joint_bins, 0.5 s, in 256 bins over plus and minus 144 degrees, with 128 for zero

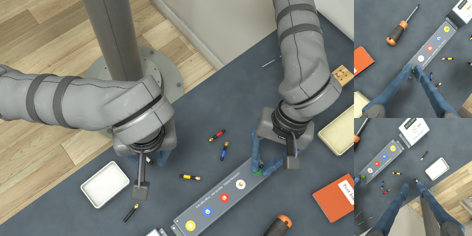R joints 71 20 -60 76 118 -137 119, 620 -129 156, 0 0 -100, -34 -94 0, 22. L joints 67 13 -56 52 90 -93 10, 734 82 76, 21 -27 -94, -74 -67 3, 6. Camera 801 -167 821, -33 18 -93, 48 88 0

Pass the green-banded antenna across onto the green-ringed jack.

128 128 128 128 128 128 128 45 132 123 131 113 133 124 103 44
